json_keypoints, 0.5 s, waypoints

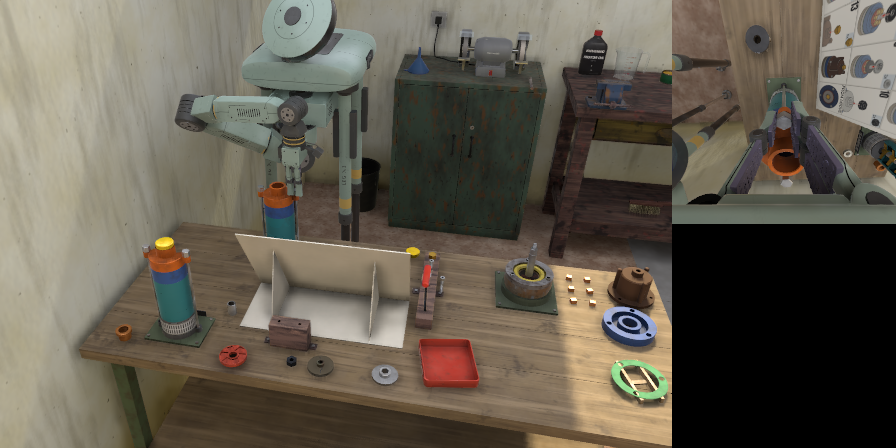R 449 58 286, 0 0 -100, 100 -4 0, 18. Base. Camera 1956 509 1142, -83 -18 -53, -21 98 0
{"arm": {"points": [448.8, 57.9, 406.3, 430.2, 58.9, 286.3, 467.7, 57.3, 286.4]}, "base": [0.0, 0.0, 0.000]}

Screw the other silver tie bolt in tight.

{"arm": {"points": [449.0, 58.0, 406.4, 437.8, 65.9, 286.4, 460.7, 50.3, 286.4]}, "base": [0.4, -0.2, 0.000]}
